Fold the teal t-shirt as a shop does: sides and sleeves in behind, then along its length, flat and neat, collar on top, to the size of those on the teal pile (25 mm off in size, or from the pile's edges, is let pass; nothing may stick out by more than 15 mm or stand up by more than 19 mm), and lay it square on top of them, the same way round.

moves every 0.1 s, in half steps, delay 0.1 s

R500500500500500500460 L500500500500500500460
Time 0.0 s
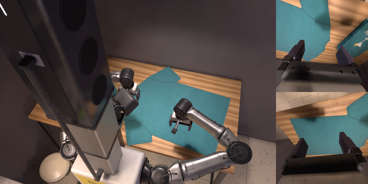C552 R535795422500600500405500531094e593762365 L465783468500600500405500531094e384750474

R502502499500498500460 L500502498500502500460
R507502498500496500460 L499506496500504500460
R511504497500494500500 L500510492500508500500
R514508495500490500500 L499512489500512500460
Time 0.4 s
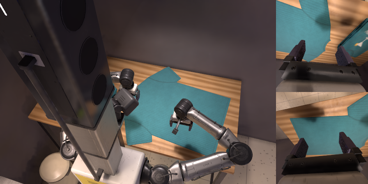C552 R537795422500600500404500529089e593762365 L465784468500600500406500533086e384750474

R520512495500486500466 L499516485500516500500
R526514494500484500500 L499522481500520500500
R533516492500480500500 L499528477500526500500
R538520489500474500500 L498532475500530500500
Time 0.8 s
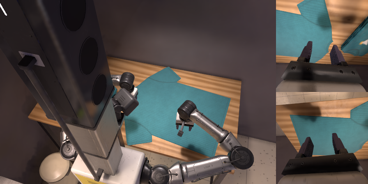C552 R541798421500600500402500518053e594765361 L465788464500600500411500546051e384752475

R540524487500472500500 L499536471500532500500
R543526486500470500500 L499540469500534500500
R545528486500470498500 L498540468500536500500
R544528488500470498500 L497542470500538500500
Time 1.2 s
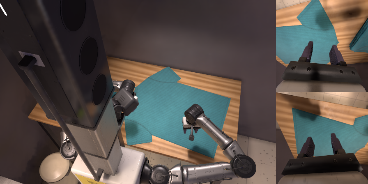C552 R552804418500600500400500493050e596772350 L464798457500600500428500570050e385759477

R544530488500468500500 L499542471500536500500
R542530488500468500500 L499542471500536500500
R542532488500470500500 L499544473500536500500
R542532488500470500500 L499544473500536500500e509522504
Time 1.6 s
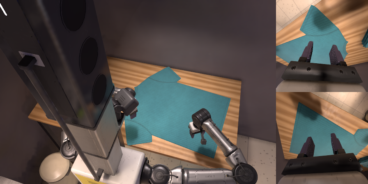C552 R560810416500600500404500472050e596775344 L464806451500600501448500585050e387764478

R540534487500470498500 L498544475498536501500e509522504
R538534489500470498500 L498544477500536502500
R538536489500470500500 L499546477500536500500
R538538489500468500500 L499546477500536500500
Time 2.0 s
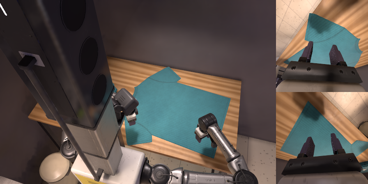C552 R569818413500600500413500451050e595779337 L464816445500600500473500596050e389769479

R535540490500468500500 L499548477500536500500
R533540492500470500500 L499548479500536500500
R531542491500470498500 L499548481500536500500
R529542491500470498500 L498546483500536500500
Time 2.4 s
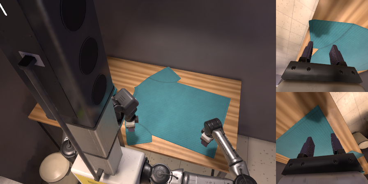C552 R578828411500600500429500429050e595782331 L464828440500600500505500600050e392778480

R529544491500468500500 L498548485500536500500
R527548492500468500500 L499550485500536500500
R522548495500470500500 L501550488500536500500
R518548494500470500500 L499550489500536500500
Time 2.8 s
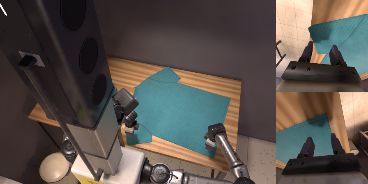C552 R583837409500600500446500416050e594783329 L464838437500600500529500596050e394784480

R516550496500478500500 L498548491500526500500
R511548497 L500546494
R509542498 L501542496
R507538498 L500536498
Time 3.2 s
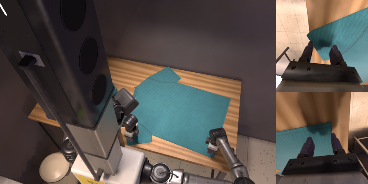C552 R586848409500600500457500410050e594784329 L464848436500600500543500590050e395791479

R504532499 L499530498e502512499
R502524500 L499524498
R500516500 L500516500
R500512500 L500512500
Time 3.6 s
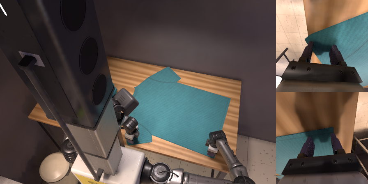C552 R587854409500600500457500410050e594785330 L463855435500600500543500590050e396794479

R500508500
L500502500
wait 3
R500502500 L500502500
R500504500 L500506500
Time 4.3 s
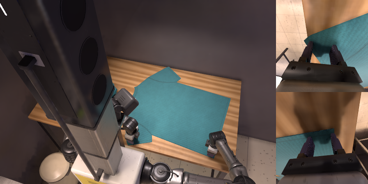C552 R587856408500600500457500410050e595785331 L463856435500600500543500590050e396795479

R500504500 L500506500
R500504500 L500506500
R500504500
R500504500 L500504500
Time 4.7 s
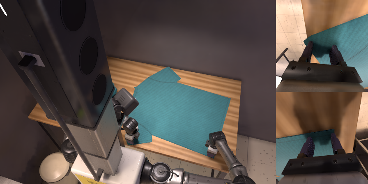C552 R587857408500600500457500410050e595785331 L463857435500600500543500590050e396796479

R500504500 L500504500
R500506500 L500506500
L500506500500500500497
R500504500 L500504500500500500509
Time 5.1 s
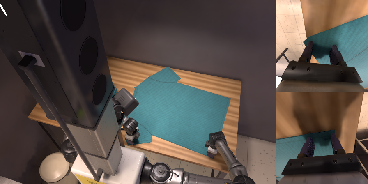C552 R587858408500600500457500410050e595785331 L463858435500600500543500590051e396797479

hold
L500506500
hold
R498506500
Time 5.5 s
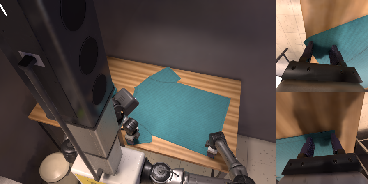C552 R587858409500600500457500410050e595785331 L464858435500600500543500590049e396797479

L500504500
hold
R500504500
hold
hold
R499504498500500500497 L498504500500500500497
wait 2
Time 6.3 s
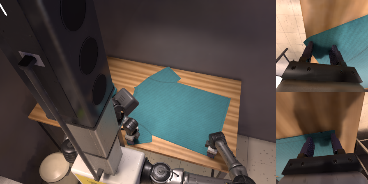C552 R587858409500600500457501410050e595785331 L464858435500600500543500590049e396797479

R498506500500500502508 L498504500500500500497
R499506498500500502497
L499504498500500500497
R499506498498500500500
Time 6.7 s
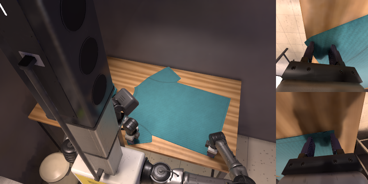C552 R587858409500600501457501410047e595785331 L464858435500600500543500590041e396797479

L499506498500500500497
R499504498500500500497
R499506498 L498504500500500500497
R499506498498500501497
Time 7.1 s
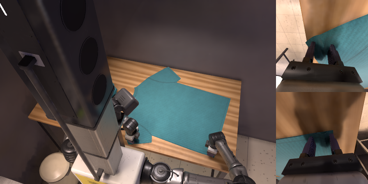C552 R587858409501600501457501410042e595785331 L464858435500600500543500590036e396797479

L498506500500500500497
R497506497500500500497
R497506497500500500500 L499504498500500500497
R497506495498500501497
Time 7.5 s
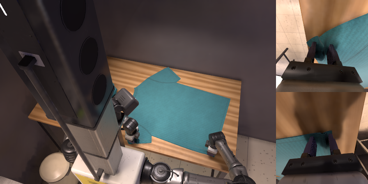C552 R587858409501600501457501410036e595785331 L464858435501600500544500590031e396797479

L498506500500500502497
R499506498500500502497
L499504498500498500497
R499506496500500500497
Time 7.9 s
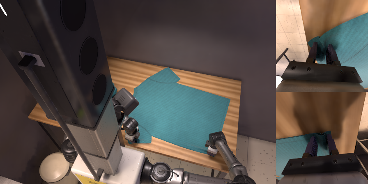C552 R587858409500600501457500410031e595785331 L464858435500600500543500590026e396797479

L499506498500500500497
R497506495498500500497
L499504498500500500497
R499506498498500501497
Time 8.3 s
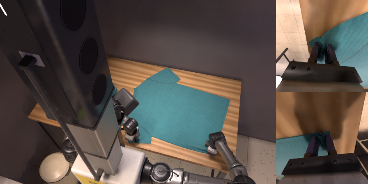C552 R587858409501600501457501410026e595785331 L464858435500600500543500590020e396797479

L496506499500500500497
R499506498500500502497
L498504500500500502497
R497506495500500500497
